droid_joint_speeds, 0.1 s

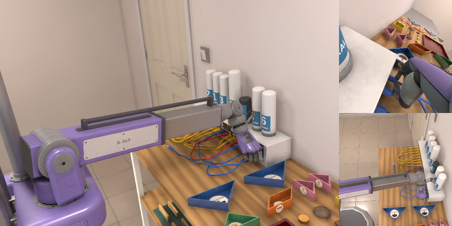R joints -10 81 253 -30 -82 116, 802 48 31, 20 14 -97, -11 -98 -16, 0, tips 13 41 104, 19 56 103, 7 33 74, -8 28 67, -17 31 58. Torso joints 707. Base. Camera 21 -888 767, 38 84 -38, 89 -45 -11

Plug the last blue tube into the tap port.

[0.00, 0.00, -0.027, 0.00, 0.00, 0.00, 0.97, 0.003, -0.051, 0.014, -0.010, 0.045, 0.019, 0.000, 0.015, 0.020, -0.005, 0.010, 0.033, -0.006, 0.004, 0.028, 0.000, 0.000, 0.000, 0.00]
